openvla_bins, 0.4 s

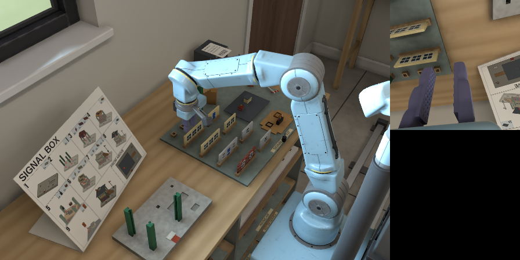R -24 -9 1301, 1 74 68, -59 55 -59, 24. Base. Camera 1062, 0 -73 -68

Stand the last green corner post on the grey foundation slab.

138 77 180 128 129 128 86 128 128 128
